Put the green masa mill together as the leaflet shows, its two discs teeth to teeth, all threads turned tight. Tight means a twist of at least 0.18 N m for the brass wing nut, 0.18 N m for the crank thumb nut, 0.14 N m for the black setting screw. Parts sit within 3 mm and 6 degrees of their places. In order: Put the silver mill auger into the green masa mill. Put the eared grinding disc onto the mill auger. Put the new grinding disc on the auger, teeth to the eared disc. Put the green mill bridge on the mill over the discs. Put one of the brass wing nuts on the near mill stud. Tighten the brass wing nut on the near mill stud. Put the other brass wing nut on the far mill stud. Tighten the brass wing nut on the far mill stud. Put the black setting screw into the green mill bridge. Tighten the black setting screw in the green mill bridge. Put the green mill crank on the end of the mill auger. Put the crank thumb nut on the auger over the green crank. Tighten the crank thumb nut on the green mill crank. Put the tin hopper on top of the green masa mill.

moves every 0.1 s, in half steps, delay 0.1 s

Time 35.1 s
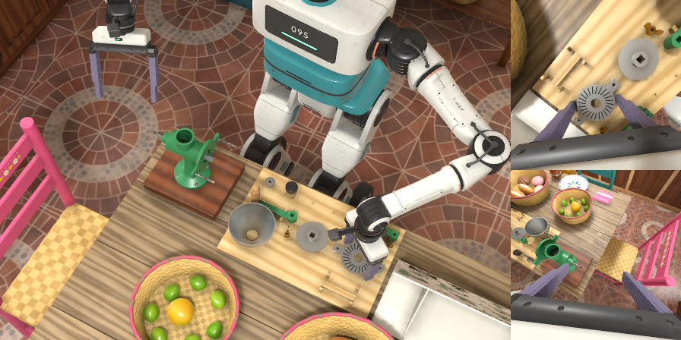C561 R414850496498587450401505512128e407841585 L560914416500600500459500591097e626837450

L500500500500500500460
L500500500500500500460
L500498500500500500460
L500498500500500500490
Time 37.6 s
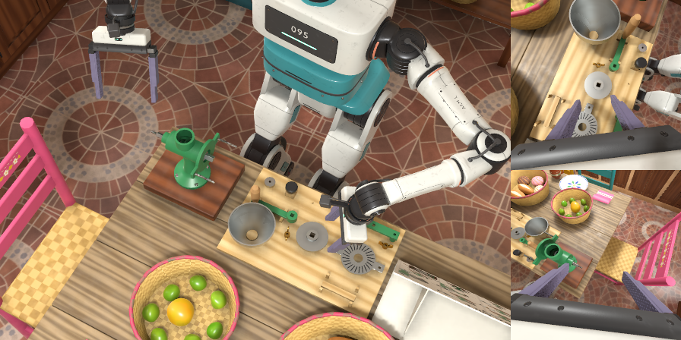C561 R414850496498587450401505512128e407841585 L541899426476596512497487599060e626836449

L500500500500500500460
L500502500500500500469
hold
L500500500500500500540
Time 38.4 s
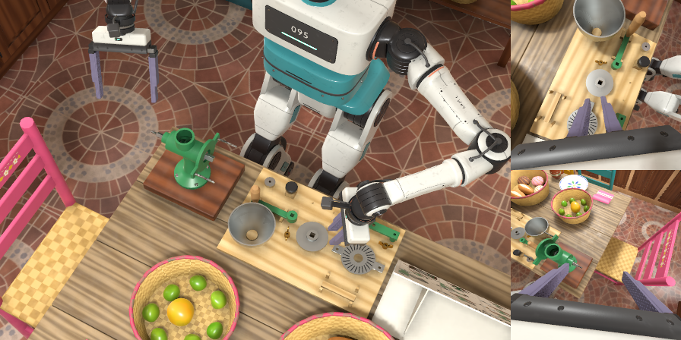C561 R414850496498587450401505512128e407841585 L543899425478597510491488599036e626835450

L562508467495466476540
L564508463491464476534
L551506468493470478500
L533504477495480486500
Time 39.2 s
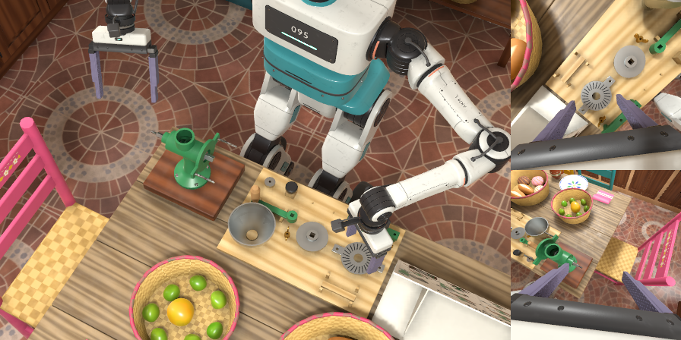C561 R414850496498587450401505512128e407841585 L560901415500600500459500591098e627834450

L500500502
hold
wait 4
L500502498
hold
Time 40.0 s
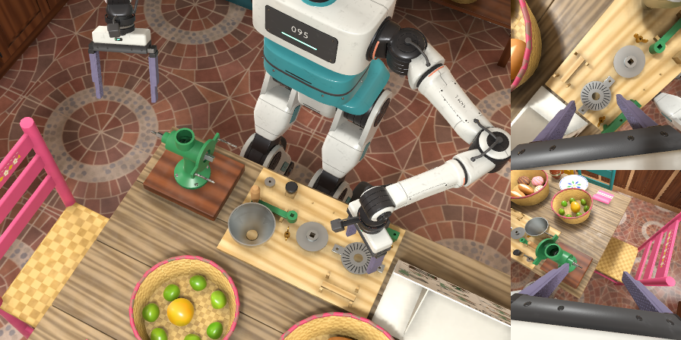C561 R414850496498587450401505512128e407841585 L560901416500600500459500591098e627835450

L500502500
hold
hold
L500510500
L500520502500498500500
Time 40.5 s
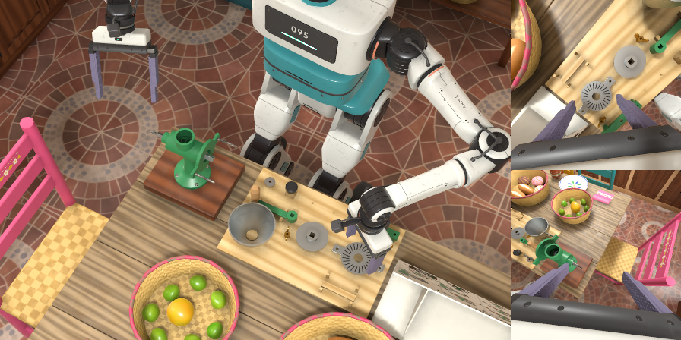C561 R414850496498587450401505512128e407841585 L560902415500600500459500591098e627835450

L500532502
L498540500500498500500
L498540500
L498532500
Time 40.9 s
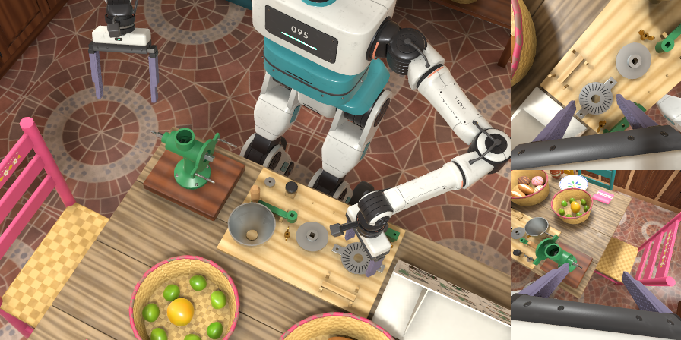C561 R414850496498587450401505512128e407841585 L560908416500600500458500591098e626836450

L500522500
L500514500
L500508500
hold
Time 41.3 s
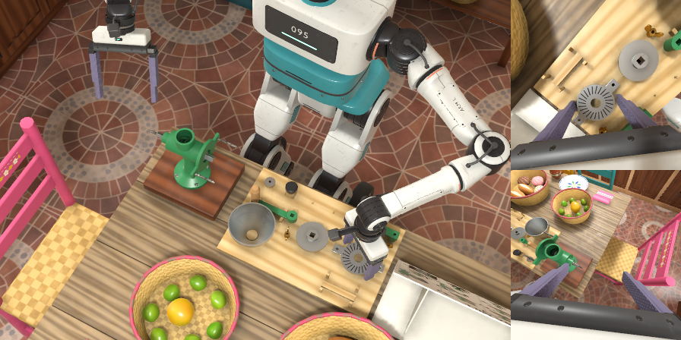C561 R414850496498587450401505512128e407841585 L559914416500600500457500591098e626838450

hold
L500500500500500500460
L500500500500500500460
L500500500500500500460
L500500500500500500460
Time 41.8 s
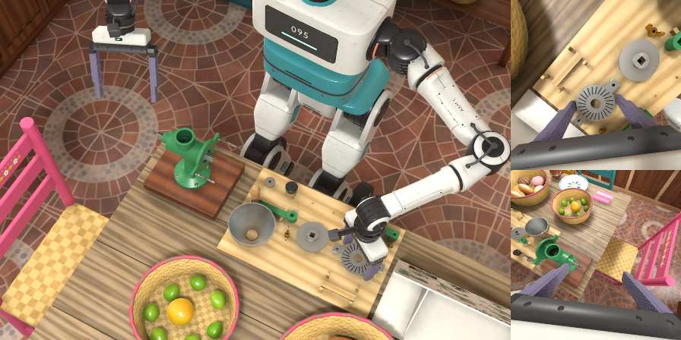C561 R414850496498587450401505512128e407841585 L559914416500600500457500591092e626838450

L500500500500500500490
L500500500500500500490
L500500500500500500490
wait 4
L500490500
L498478502
L488462505502506506500
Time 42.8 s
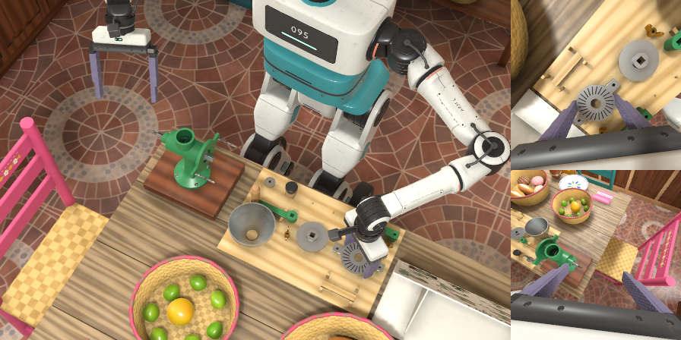C561 R414850496498587450401505512128e407842585 L559913416500600500458500591086e626838450

L471452511504514510500
L447452522507528518500
L424460533509540526500
L412464538509544532500e486498491
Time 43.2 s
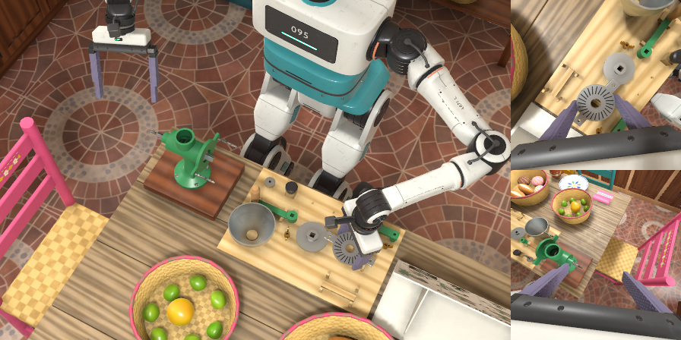C561 R414850496498587450401505512128e407841585 L551904419490599505473492596086e626836449

L410464542506546536500e484500491
L414460544502546538500e492502496
L420460548500546538500e496504498
L422458549498544540500
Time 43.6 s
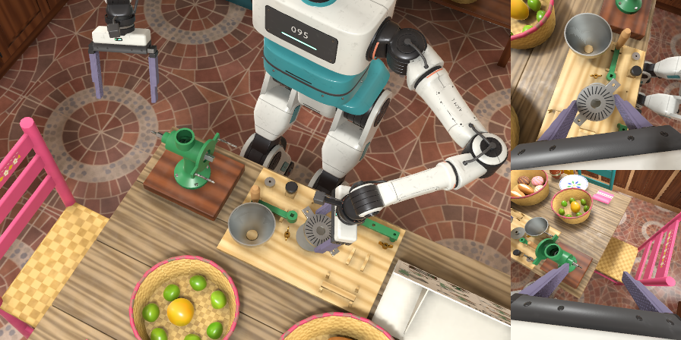C561 R414850496498587450401505512128e407842585 L532896429467593516510487599086e623837448

L424456551496544542500
L426456551494542544500
L426456551492540544500
L426456551488536546500
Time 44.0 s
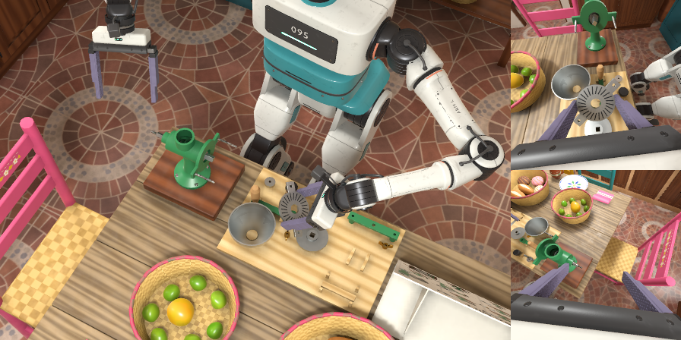C561 R414850496498587450401505512128e407842585 L515887440446580527544500590086e622839447

L426458551486534545500
L428466549484534547500
L428476549482532549500
L430486547482526547500
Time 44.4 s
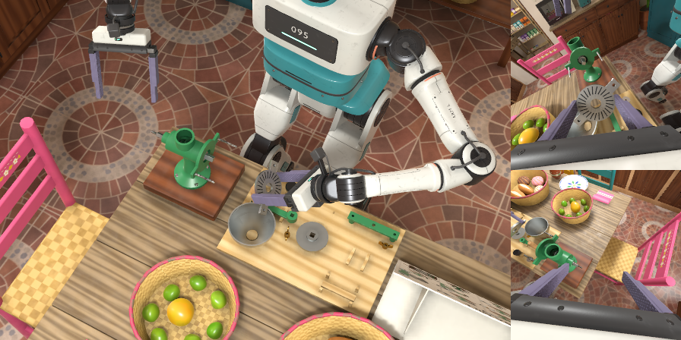C561 R414850496498587450401505512128e407842585 L498879451429562535562529573086e618844447

L434492543482522543500
L451496532487516533500e480534503
L469496521491510524500e486518501
L486498509495506512500e494510502
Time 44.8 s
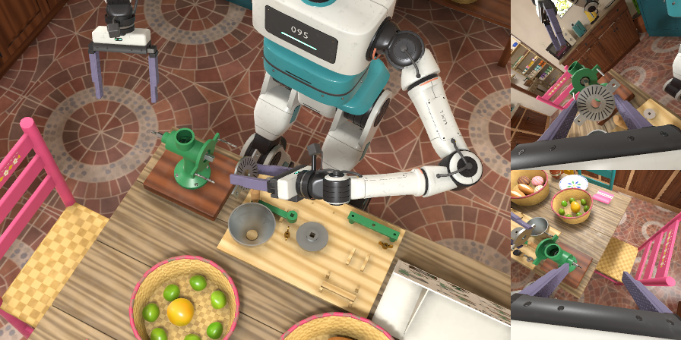C561 R414850496498587450401505512128e407842585 L486877459420544540559554559086e613853447

L496500504
L500498500500500500500
L502498500
hold
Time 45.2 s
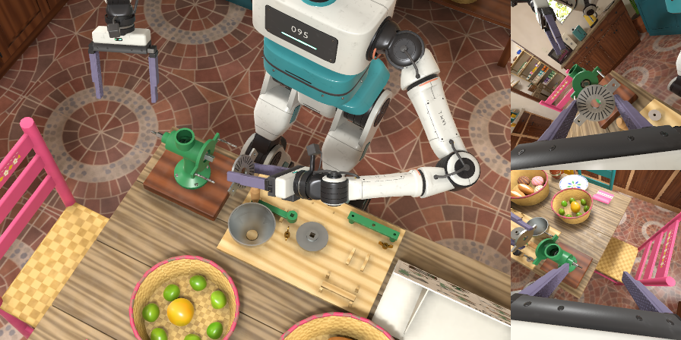C561 R414850496498587450401505512128e407841585 L484877459419542541559557557086e612855447

hold
hold
L494498502504500508500
L490498506507500516500
L484498509513500525500
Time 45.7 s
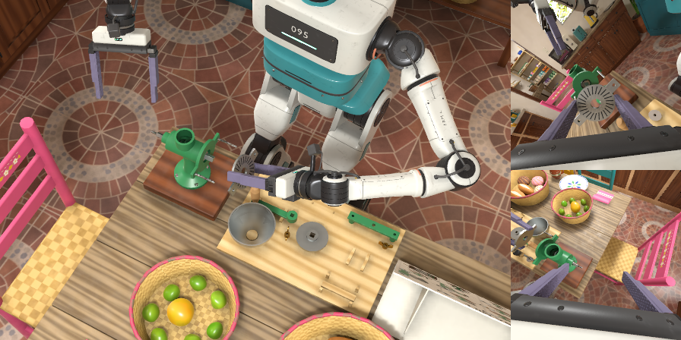C561 R414850496498587450401505512128e407841585 L484877460418540541557558558086e613855448

L479498511515500529500
L479498511517500531500
L479496511517500531500
L479498511513500529500
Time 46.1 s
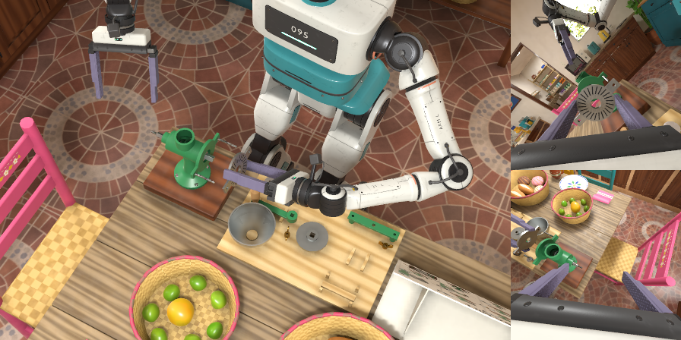C561 R414850496498587450401505512128e407841585 L480877462412518544545562564086e611867453

L480498509511500523500
L484498509507500512500
L488498507
L494498506
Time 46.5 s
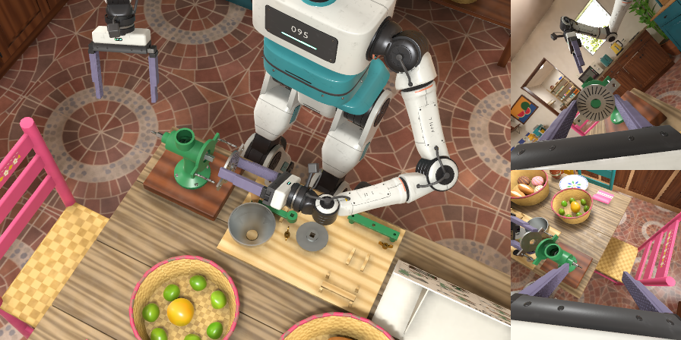C561 R414850496498587450401505512128e407841585 L476877464411500545535563569086e607877459

hold
hold
L500498500500500502500
hold
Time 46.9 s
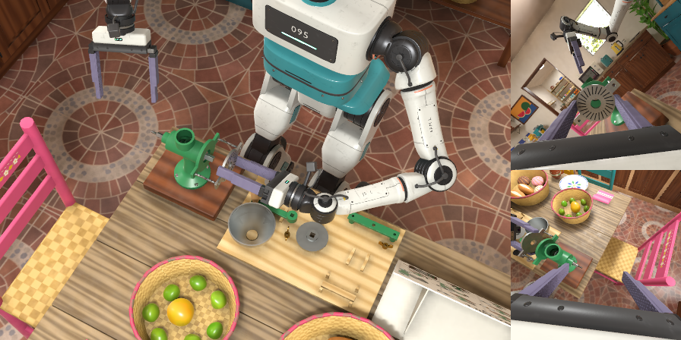C561 R414850496498587450401505512128e407841585 L475877464411500545535563569086e606878459

hold
L498500500
L494500502
hold
L498498502
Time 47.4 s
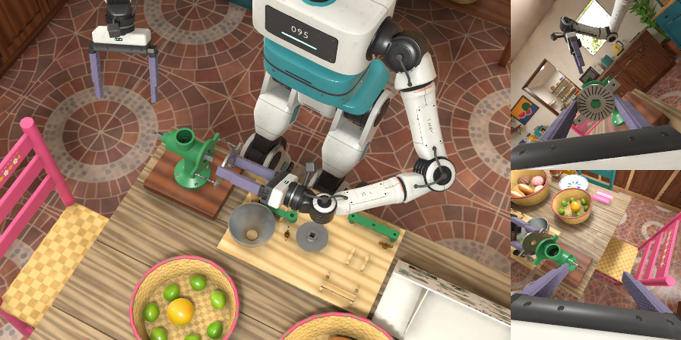C561 R414850496498587450401505512128e407841585 L474877465411499545534563569086e605878460

L498498500
hold
L498500502
hold
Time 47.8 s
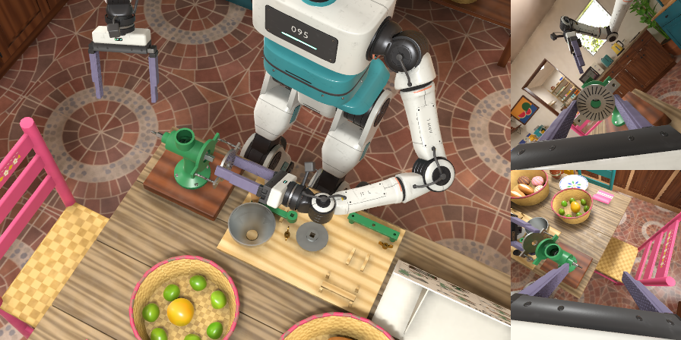C561 R414850496498587450401505512128e407841585 L474877465411499545534563569086e605878459

hold
L498498502
hold
L498500502
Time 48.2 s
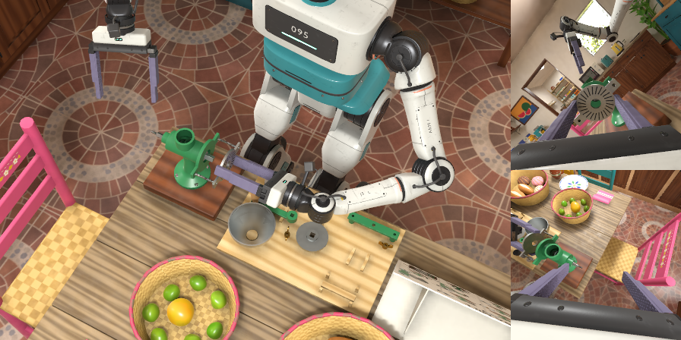C561 R414850496498587450401505512128e407841585 L474877465411499545535563569086e605878459

L496500502
L496500502
L496500502
hold
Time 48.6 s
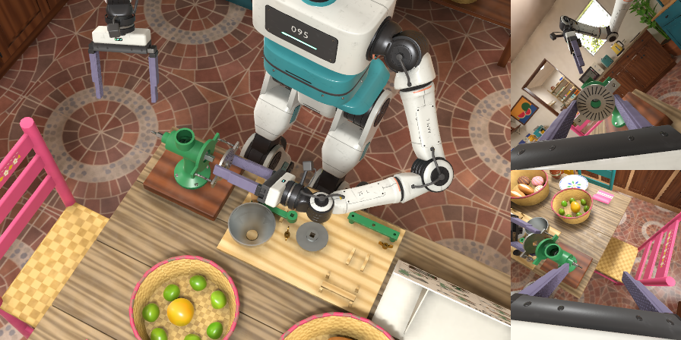C561 R414850496498587450401505512128e407841585 L473877465411499545534563569086e604878459

hold
hold
L490500506
L479498511
L473500513
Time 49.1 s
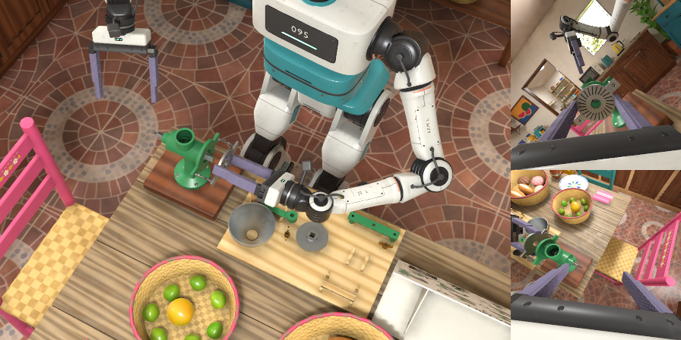C561 R414850496498587450401505512128e407841585 L472877466411499545534563569086e603879459

L471500515
L471500517
L473500515
L480500509
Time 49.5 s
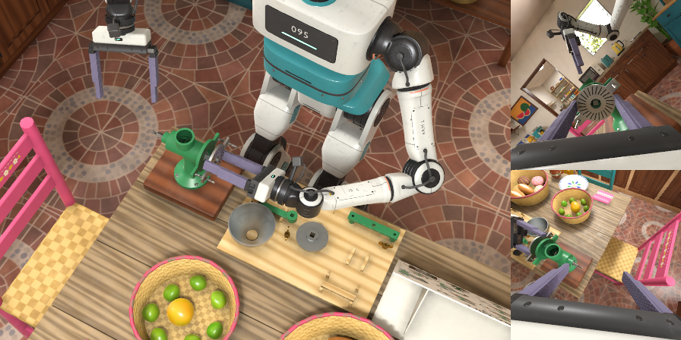C561 R414850496498587450401505512128e407841585 L466877469411499545535563569086e598880459

L488500505
hold
L498500502
hold
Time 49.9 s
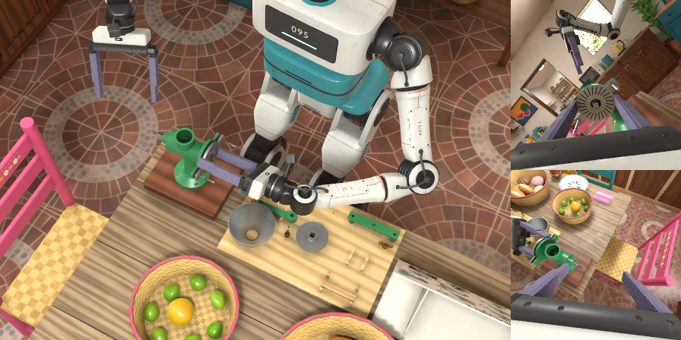C561 R415850496498587450401505512128e407841585 L463877470411499545534563570086e596880459

hold
L498500502500500498512
hold
hold
hold
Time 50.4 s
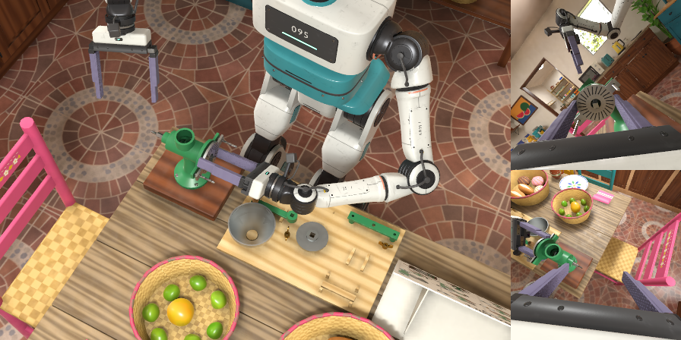C561 R415850496498587450401505512128e407841585 L463877470410500545534563570086e596880459

hold
hold
hold
hold
L508500494
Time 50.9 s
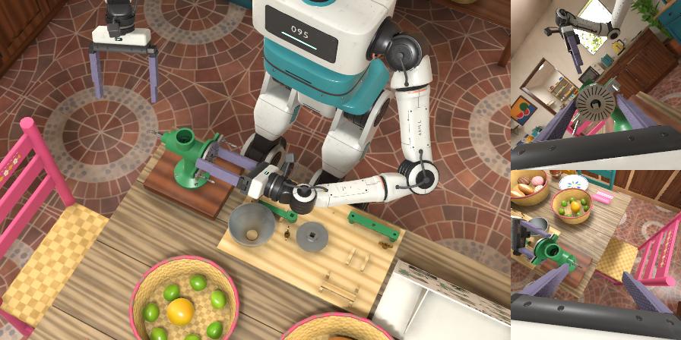C561 R414850496498587450401505512128e407841585 L462877471411500545535563570098e596880459

L519500489498500500495
L531500483494500498500
L541500478486502493500
L547498474473504487500
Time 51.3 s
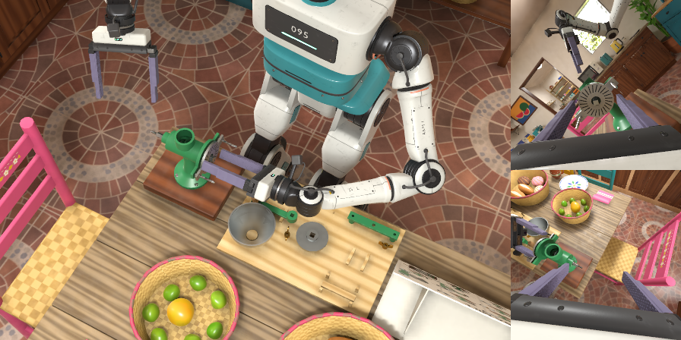C561 R414850496498587450401505512128e407841585 L468877468411502545536565567094e599879458

L547498474461504480500e540420454
L545498474453508474500e532408451
L547496470449510472500
L551498468447514470500
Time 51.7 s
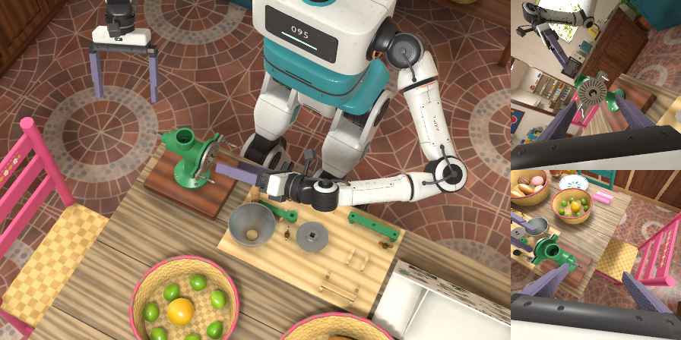C561 R414850496498587450401505512128e407841585 L478876462415530544550575544093e608864450

L556502466449516470500
L564510459451518468500
L574520453453522468500
L586528448455524468500
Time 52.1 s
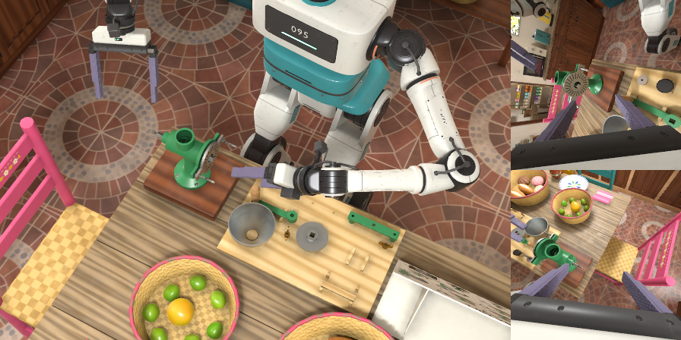C561 R414850496498587450401505512128e407841585 L491877454432564535570571507093e610848444

L592534446457526466500
L590538446460528464500
L586542448462530462500
L576548453466532462500
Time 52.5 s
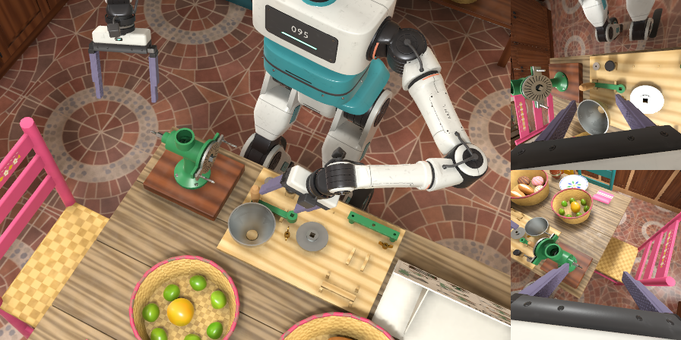C561 R414850496498587450401505512128e407841585 L511885442457588522583548473093e612841443

L566554459468534461500
L560556463472532461500
L554554466476530463500e474494491
L541540476481524471500
